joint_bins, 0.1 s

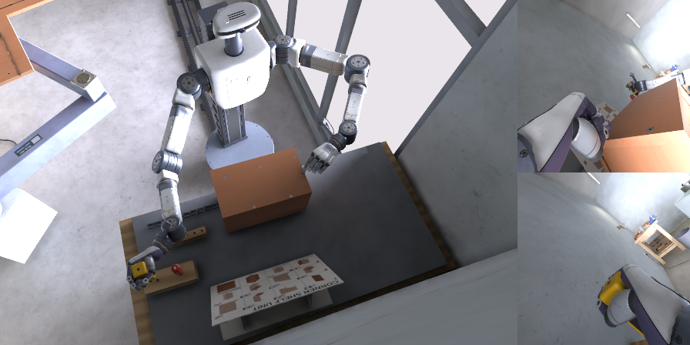R joints 67 41 -28 49 -41 -46 158, 763 -668 293, 94 -34 10, -35 -92 16, 0, tips 24 50 100, 19 49 118, 6 30 85, -8 26 86, -22 38 100. L joints 99 39 -95 84 2 28 99, 636 -1 243, 20 -76 -62, -25 58 -78, 0, tips 21 -44 80, 18 -45 124, 6 -44 74, -10 -40 66, -23 -38 59. Torso joints 593. Base. Camera 1052 -410 1412, -38 20 -90, 46 89 0

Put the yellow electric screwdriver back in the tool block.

126 128 128 127 126 128 131 0 128 128 128 128 128 128 128 128 128 128 128 128 128 128 128 128 128 128 128 128 128 128 0 128 128 128 128 128 128 128 128 128 128 128 128 128 128 128 128 128 128 128
